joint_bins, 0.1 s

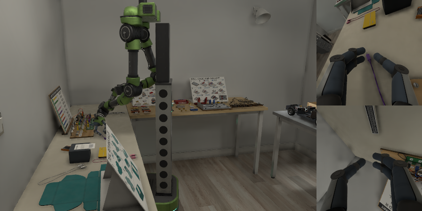R joints -26 -27 107 -82 -88 -52, 382 -301 170, 57 -47 -67, 1 82 -57, 15, tips 0 -17 145, 12 16 147, -12 15 146. L joints -32 -5 72 131 85 24, 310 249 45, -41 79 -47, 88 20 -43, 19, tips 0 19 145, 12 -17 146, -12 -17 146. Torso joints 764. Base. Camera -224 1949 672, 8 -97 -24, -100 -8 -1

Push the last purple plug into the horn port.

128 128 128 128 128 128 31 128 128 128 128 128 128 128 128 128 128 127 126 128 126 130 39 128 128 128 128 128 128 128 128 128 128 128 128 128
